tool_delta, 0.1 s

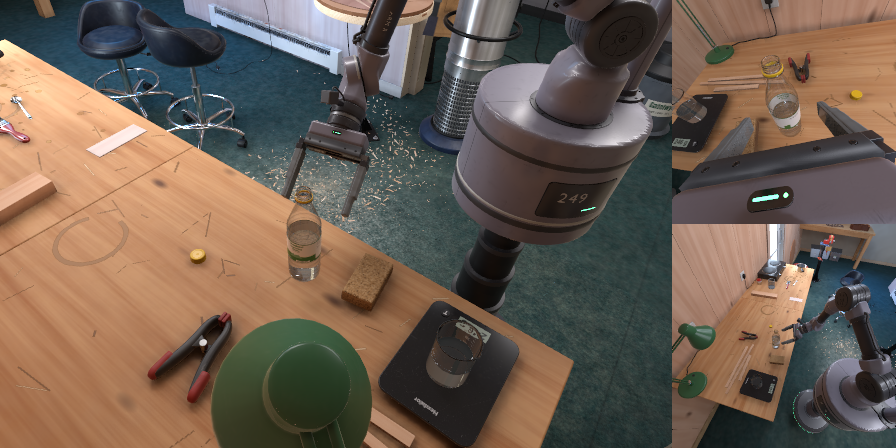R -12 561 624, -30 59 -75, -93 -1 37, 110. Camera 707, 3 70 71, 100 -5 0

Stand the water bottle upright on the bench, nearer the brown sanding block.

R504500468501500500500
